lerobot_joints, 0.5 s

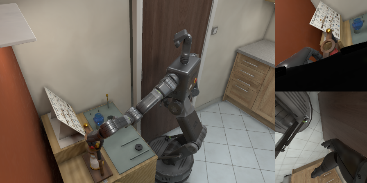R joints -15 8 -30 100 -16 -115 21, 91 -196 717, -81 -41 -42, 54 -26 -80, 96, tips 15 -12 123, 21 106 124, 4 106 125, -13 107 122, -28 104 102. L joints 40 62 74 59 12 -115 -70, 175 791 1111, 0 0 -100, -99 -14 0, 23, tips 16 -27 124, 24 -66 125, 7 -66 125, -10 -42 56, -22 -42 51. Torso joints 383. Base. Camera -422 1314 2055, 42 -68 -59, -85 -53 0
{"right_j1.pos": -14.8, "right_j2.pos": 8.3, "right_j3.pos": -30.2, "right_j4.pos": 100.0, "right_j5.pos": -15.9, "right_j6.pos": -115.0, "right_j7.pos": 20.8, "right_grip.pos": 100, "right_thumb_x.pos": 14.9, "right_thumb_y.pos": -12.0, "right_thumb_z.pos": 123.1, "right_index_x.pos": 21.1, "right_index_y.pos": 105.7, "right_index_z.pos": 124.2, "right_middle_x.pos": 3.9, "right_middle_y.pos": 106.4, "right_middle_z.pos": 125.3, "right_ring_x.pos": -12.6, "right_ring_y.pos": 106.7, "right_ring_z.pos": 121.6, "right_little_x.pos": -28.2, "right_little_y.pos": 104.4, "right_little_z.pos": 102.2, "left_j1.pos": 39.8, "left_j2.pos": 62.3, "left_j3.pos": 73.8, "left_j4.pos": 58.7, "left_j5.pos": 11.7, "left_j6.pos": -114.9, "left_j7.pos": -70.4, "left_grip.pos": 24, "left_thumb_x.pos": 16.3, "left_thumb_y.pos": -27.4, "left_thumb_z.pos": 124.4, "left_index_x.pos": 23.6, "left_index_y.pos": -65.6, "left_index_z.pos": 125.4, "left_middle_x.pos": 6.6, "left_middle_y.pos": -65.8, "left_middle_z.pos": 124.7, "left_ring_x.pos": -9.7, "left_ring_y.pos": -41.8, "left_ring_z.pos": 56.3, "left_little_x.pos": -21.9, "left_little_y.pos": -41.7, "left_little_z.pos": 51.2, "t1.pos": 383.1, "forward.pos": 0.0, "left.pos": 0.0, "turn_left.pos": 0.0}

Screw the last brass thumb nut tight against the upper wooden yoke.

{"right_j1.pos": -14.9, "right_j2.pos": 8.3, "right_j3.pos": -30.2, "right_j4.pos": 100.0, "right_j5.pos": -15.9, "right_j6.pos": -115.0, "right_j7.pos": 20.8, "right_grip.pos": 100, "right_thumb_x.pos": 14.9, "right_thumb_y.pos": -12.0, "right_thumb_z.pos": 123.1, "right_index_x.pos": 21.1, "right_index_y.pos": 105.6, "right_index_z.pos": 124.3, "right_middle_x.pos": 3.9, "right_middle_y.pos": 106.3, "right_middle_z.pos": 125.3, "right_ring_x.pos": -12.6, "right_ring_y.pos": 106.7, "right_ring_z.pos": 121.6, "right_little_x.pos": -28.2, "right_little_y.pos": 104.3, "right_little_z.pos": 102.2, "left_j1.pos": 39.7, "left_j2.pos": 46.2, "left_j3.pos": 68.3, "left_j4.pos": 85.9, "left_j5.pos": -16.1, "left_j6.pos": -101.6, "left_j7.pos": -20.1, "left_grip.pos": 32, "left_thumb_x.pos": 16.1, "left_thumb_y.pos": -24.2, "left_thumb_z.pos": 124.8, "left_index_x.pos": 23.1, "left_index_y.pos": -68.9, "left_index_z.pos": 125.6, "left_middle_x.pos": 6.6, "left_middle_y.pos": -68.7, "left_middle_z.pos": 124.8, "left_ring_x.pos": -9.7, "left_ring_y.pos": -41.7, "left_ring_z.pos": 57.4, "left_little_x.pos": -21.8, "left_little_y.pos": -41.0, "left_little_z.pos": 52.3, "t1.pos": 382.9, "forward.pos": 0.0, "left.pos": 0.1, "turn_left.pos": 0.0}
